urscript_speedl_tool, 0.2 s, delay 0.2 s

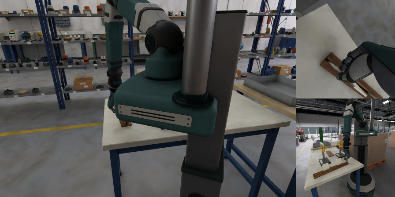R -155 471 920, 51 81 28, -80 57 -20, 2, tips 13 25 126, 21 43 118, 5 42 112. Base. Camera 552, 0 39 92, 100 1 0

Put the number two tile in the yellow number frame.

speedl(in_tool([-0.001, 0.017, -0.033, 0.00, -0.03, -0.03]), a=5)
rq_move(255)
set_thumb([0.000, 0.000, 0.000])
set_index([0.000, 0.000, 0.000])
set_middle([0.000, 0.005, 0.004])
set_base([0.000, 0.000, 0.00])
